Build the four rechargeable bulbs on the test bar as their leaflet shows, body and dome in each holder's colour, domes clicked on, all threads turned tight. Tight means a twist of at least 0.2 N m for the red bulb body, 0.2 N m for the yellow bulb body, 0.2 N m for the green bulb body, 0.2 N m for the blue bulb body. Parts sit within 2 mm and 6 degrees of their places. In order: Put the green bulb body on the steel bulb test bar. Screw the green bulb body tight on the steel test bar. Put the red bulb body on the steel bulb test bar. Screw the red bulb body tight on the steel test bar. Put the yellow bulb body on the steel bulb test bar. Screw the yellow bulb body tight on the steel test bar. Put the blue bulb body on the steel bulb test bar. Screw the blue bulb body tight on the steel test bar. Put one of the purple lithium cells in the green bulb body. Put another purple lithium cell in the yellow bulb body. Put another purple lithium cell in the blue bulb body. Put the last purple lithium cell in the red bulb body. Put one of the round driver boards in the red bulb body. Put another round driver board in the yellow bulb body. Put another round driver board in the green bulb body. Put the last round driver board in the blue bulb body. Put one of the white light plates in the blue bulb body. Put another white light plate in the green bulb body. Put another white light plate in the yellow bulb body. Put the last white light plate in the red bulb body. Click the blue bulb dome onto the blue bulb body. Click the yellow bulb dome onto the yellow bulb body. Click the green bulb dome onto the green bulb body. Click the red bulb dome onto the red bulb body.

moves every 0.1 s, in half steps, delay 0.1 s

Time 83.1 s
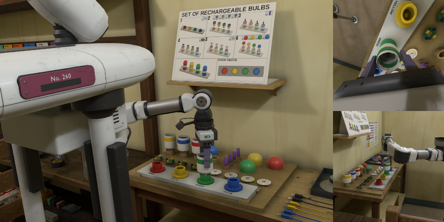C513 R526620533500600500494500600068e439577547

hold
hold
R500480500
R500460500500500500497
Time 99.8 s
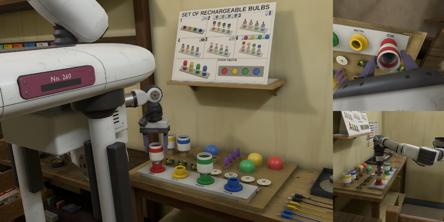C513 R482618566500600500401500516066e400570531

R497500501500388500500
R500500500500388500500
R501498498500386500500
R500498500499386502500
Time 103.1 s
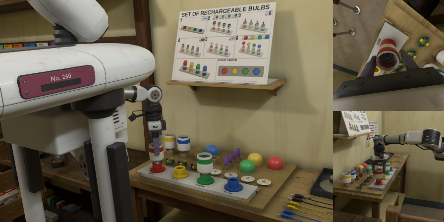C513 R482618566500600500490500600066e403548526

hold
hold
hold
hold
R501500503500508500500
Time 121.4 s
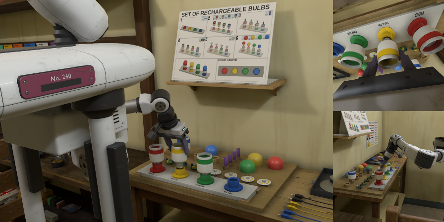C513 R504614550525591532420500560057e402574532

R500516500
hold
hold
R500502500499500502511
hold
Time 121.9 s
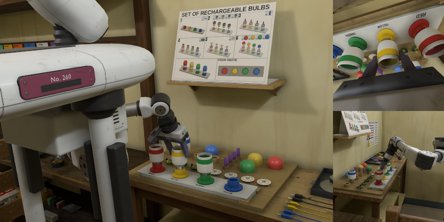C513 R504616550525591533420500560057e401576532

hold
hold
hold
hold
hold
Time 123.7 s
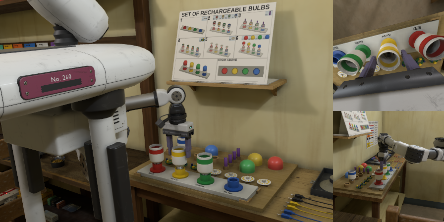C513 R504617550500600500420500560068e416570539

hold
R500500500500492500500
R500500500500456500500
R500500500499416502500
R500500500499396502500
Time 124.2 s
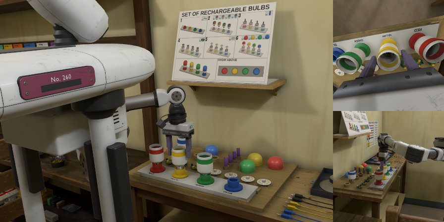C513 R504617549500600500409500541068e416568539

R500500500502392501500
R499500502502392501500
R500500500500392500500
R500500500500390500500
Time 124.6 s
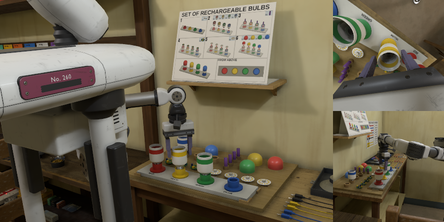C513 R504617550500600500403500474068e416564538

R500498500500390500500
R500498500500392500500
R500500500500392500500e498480495
R500500500500392500500
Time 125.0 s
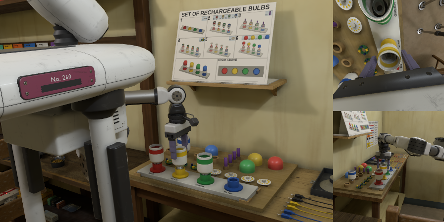C513 R504617550500600500452500413068e415559537

R500500500500390500500
R500500500500390500500
R500500500500392500500
R500500500499392502500e503494499
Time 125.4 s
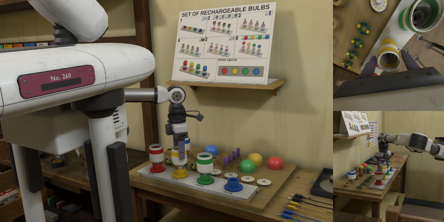C513 R504617549500600500539500408068e416551535

R500500500499392502500e499504502
R500500500502392501500e498500499
R500500500502392501500e497506501
R500500500500390500500
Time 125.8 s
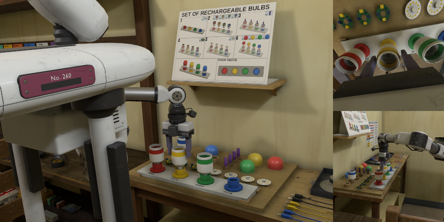C513 R504617549500600500589500454068e416552535

R499500502500398500500
R499500502500436500500
R500498500500476500500
R500500500
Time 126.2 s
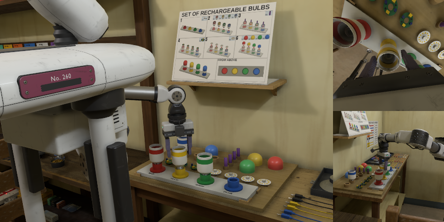C513 R504617550500600500598500519068e416549534

R500500500500500500486
hold
hold
hold
hold
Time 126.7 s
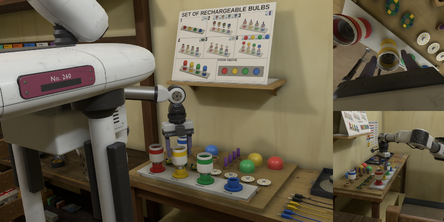C513 R504617550500600500598500521061e416549534

hold
R500500500500508500500
R500500500500544500500e497522507
R501500498500582500500
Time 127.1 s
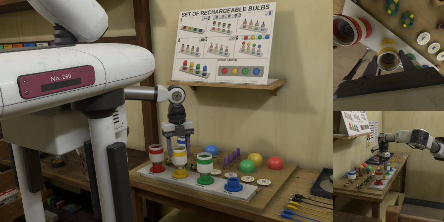C513 R504617550500600500599500515057e416551534

R501502498500600500500
R501502498500604500500
R500502500500606500500
R500502500498606499500
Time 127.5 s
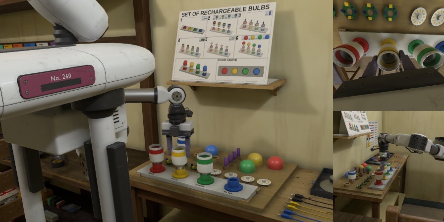C513 R504617550500600500589500454057e415555536

R500502500498606499500
R500502500500606500500
R500502500500606500500
R500502500498606499500
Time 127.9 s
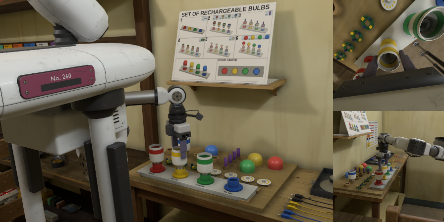C513 R504617549500600500531500405057e415561538

R500502500498606499500
R500502500498606499500
R500502500498606499500
R499502502498606499500
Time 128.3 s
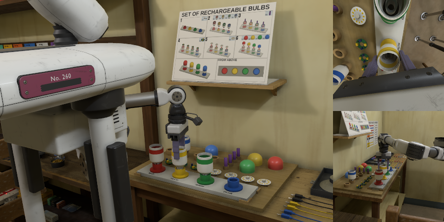C513 R504617549500600500456500410057e416566539

R499502502498604499500
R499502502498604499500
R499502502498606499500
R501502503500606500500
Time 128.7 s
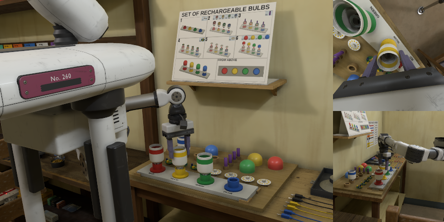C513 R504617549500600500403500476057e416571540

R501502503500606500500e504502502
R501502503501606498500e499486497
R501502503499606497500
R502502501498604499500
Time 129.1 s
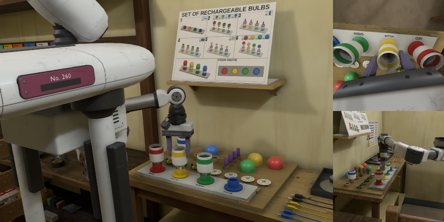C513 R503617549500600500409500542057e416571540

R502504501498604499500
R504504502499598497509
R504502502499564497500
hold
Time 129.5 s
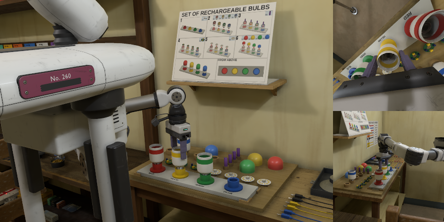C513 R503617549499600500462500593057e416574540

hold
R501500498500492500500
R500500500500454500500
R500500500500412500500
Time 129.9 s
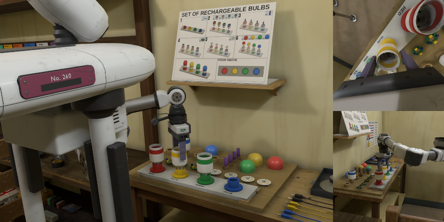C513 R504618550500600500467500594066e416574540

R500500500502392501500
R500500500502388501500
R500500500500386500500
R498500499500386500500
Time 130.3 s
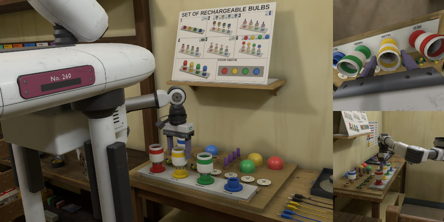C513 R504618550500600500415500553066e416570540

R500500500500386500500
R500500500500386500500
R499500502500388500500
R499498502500388500500
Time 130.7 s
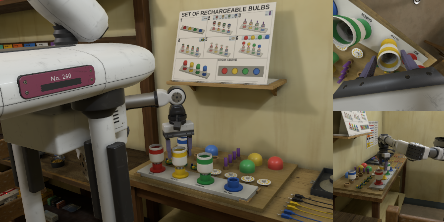C513 R504618549500600500404500473066e415566539

R500498500500386500500
R500500500500386500500
R500500500500388500500
R500500500500388500500
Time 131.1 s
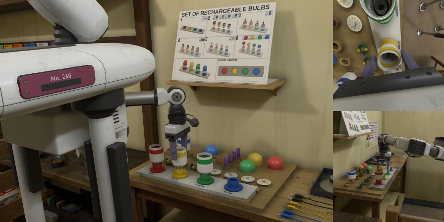C513 R504618550500600500455500411066e415560537

R500500500500386500500
R500500500500386500500
R500498500500386500500
R500498500500388500500e502482494
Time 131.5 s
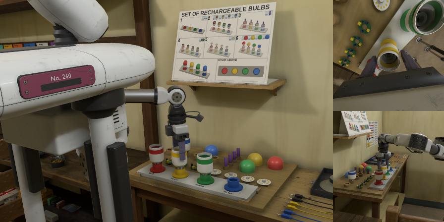C513 R504618550500600500545500411066e416552535

R500500500499388502500e501506503
R500500500500386500500
R500500500500386500500e500502500
R500500500500394500500e498510504
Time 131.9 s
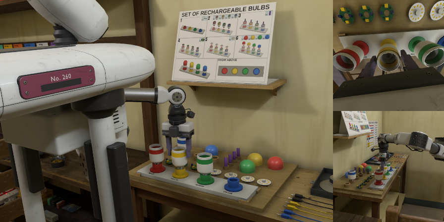C513 R504618550500600500593500463066e416551535

R500500500500434500500
R500500500500476500500
hold
hold
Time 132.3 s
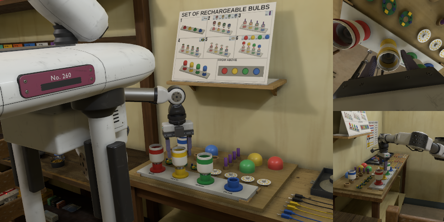C513 R504618549500600500599500513066e416552535

R500500500499454502500
R500500500499408502500e504502502
R500500500502388501500e499506502
R500500500502388501500
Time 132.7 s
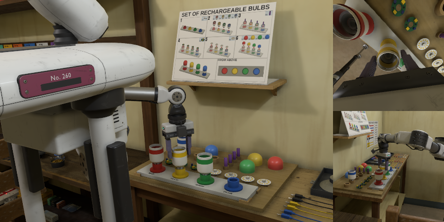C513 R504617549500600500590500544066e416551535

R500498500500386500500
R500498500500394500500
R499500502500432500500
hold
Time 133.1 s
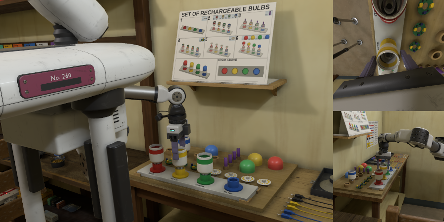C513 R504617549500600500530500595066e417546533

hold
hold
R500500500500500500488
hold
hold
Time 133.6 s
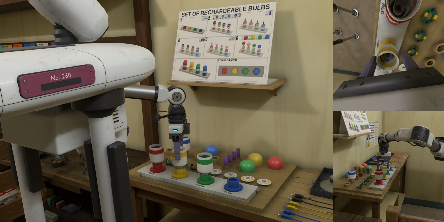C513 R504617550500600500519500598066e417545533

hold
hold
hold
R501502503500524500500
R501502503500568500500e495530511
